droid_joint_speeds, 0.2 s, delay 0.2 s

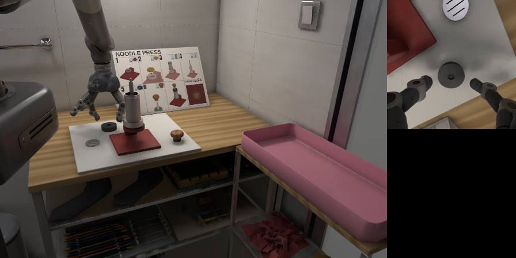R joints 6 69 12 63 -30 58 -88, 753 1 66, 0 0 -100, 17 98 0, 68, tips 0 -47 175, 30 125 157, 0 45 178, -30 124 157. Torso joints 881. Base. Camera -340 -330 497, 92 0 -40, 1 -100 2

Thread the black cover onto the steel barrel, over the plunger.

[-0.01, 0.08, -0.01, -0.05, 0.00, -0.04, 0.01, 0.55, 0.000, 0.000, 0.000, 0.000, 0.000, 0.000, 0.000, 0.000, 0.000, 0.000, 0.000, 0.000, 0.000, 0.000, 0.000, 0.00]
